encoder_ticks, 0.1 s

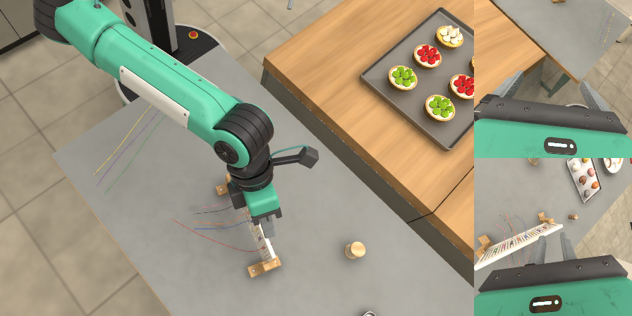R joints 116 34 -125 48 -73 62 -48, 859 -446 204, 49 -11 -86, 73 -48 48, 28. L joints 59 36 -48 139 -117 80 31, 451 26 135, 39 -65 -65, -84 -55 4, 110. Torso joints 523. Camera 883 -610 828, -22 32 -92, 72 70 7
3369,2430,627,2596,1222,2755,1497,28,2716,2457,1502,3625,718,2960,2404,110,523

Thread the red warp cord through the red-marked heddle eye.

3347,2375,635,2576,1124,2801,1535,28,2715,2457,1501,3625,717,2959,2404,110,524
